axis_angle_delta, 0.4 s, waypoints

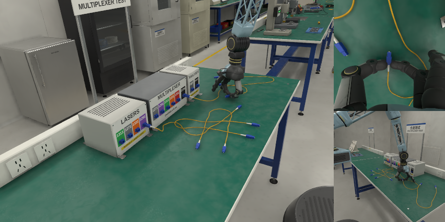R 628 -263 13, 9 3 -100, 68 -73 4, 5, tips 0 -17 157, 30 107 170, 0 12 160, -30 113 167. Camera 516 1005 585, 31 -83 -46, -95 -32 -7

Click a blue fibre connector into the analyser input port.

position: 0.0 -0.1 1.9; rotation: 0.42 0.33 -0.85 0.3; gripper: 0.0; thumb: 0.0 2.1 -1.4; index: 0.0 -0.8 0.5; middle: 0.0 -3.5 -2.7; ring: 0.0 -1.3 0.8
